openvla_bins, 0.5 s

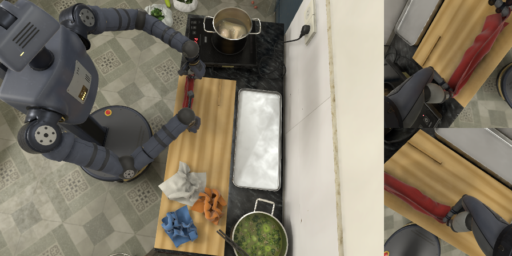R -34 -33 1280, -52 3 85, 84 20 50, 0, tips 6 45 123, 18 46 124, 7 45 62, -10 43 56, -22 42 51. L -9 -263 1353, -41 5 91, -80 -50 -34, 0, tips 14 -41 125, 17 -51 126, 6 -45 63, -10 -43 56, -22 -42 51. Base. Camera 2007, 1 -31 -95

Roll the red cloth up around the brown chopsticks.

134 128 129 129 115 132 0 128 128 128 128 128 128 128 128 128 128 128 128 128 128 128 133 128 129 134 114 132 0 128 128 128 128 128 128 128 128 128 128 128 128 128 128 128 128 128 128
